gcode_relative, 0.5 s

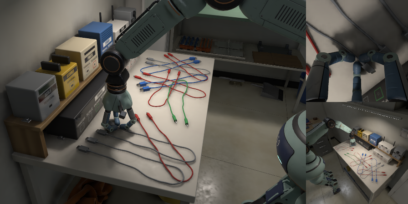R 605 25 -1, 0 0 -100, 100 2 0, 10, tips 0 -13 132, 11 7 133, -11 7 133. Base. Camera 336 695 565, 19 -82 -54, -97 -25 4

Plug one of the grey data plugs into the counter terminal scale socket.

G91 G1 X0.2 Y0.3 Z-0.4 A0.0 B0.0 C0.0 S0.0
M100 (thumb) 0.0 0.5 -0.5
M100 (index) -3.2 -2.5 -0.5
M100 (middle) 6.3 -3.9 -0.7
